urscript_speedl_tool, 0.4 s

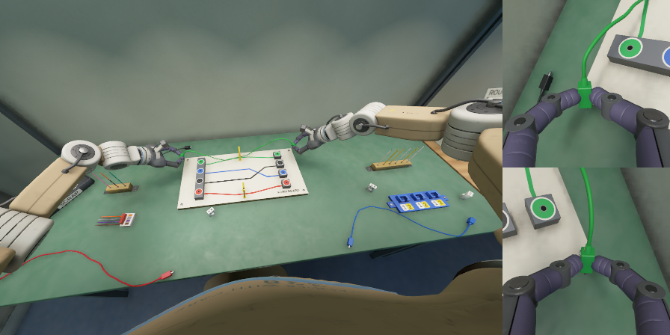R 195 516 536, -44 78 46, 30 -35 89, 6, tips 0 -11 145, 0 12 146. L -296 516 470, 40 68 62, 53 37 -76, 6, tips 0 11 146, 0 -12 146. Base. Camera 1369, 0 78 62, 100 0 0

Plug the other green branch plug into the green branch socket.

speedl(in_tool([0.067, -0.045, 0.017, 0.08, 0.55, 0.36]), a=5) # right
rq_move(255) # right
set_thumb([0.000, 0.000, 0.000]) # right
set_index([0.000, 0.000, 0.000]) # right
speedl(in_tool([0.067, 0.053, 0.023, 0.13, 0.52, -0.45]), a=5) # left
rq_move(255) # left
set_thumb([0.000, 0.000, 0.000]) # left
set_index([0.000, 0.000, 0.000]) # left
set_base([0.000, 0.000, 0.000])
